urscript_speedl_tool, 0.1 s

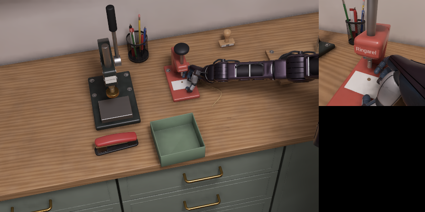R 29 1442 1325, -59 80 -11, -18 0 98, 31, tips 13 9 91, 13 70 92, 6 37 63, -9 34 56, -18 33 50. Camera 1460, -3 76 65, 100 4 0

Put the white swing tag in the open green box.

speedl(in_tool([-0.004, -0.005, 0.000, 0.00, 0.00, 0.00]), a=5)
rq_move(156)
set_thumb([0.000, 0.000, 0.000])
set_index([0.000, 0.000, 0.000])
set_middle([0.000, 0.000, 0.000])
set_ring([0.000, 0.000, 0.000])
set_little([0.000, 0.000, 0.000])
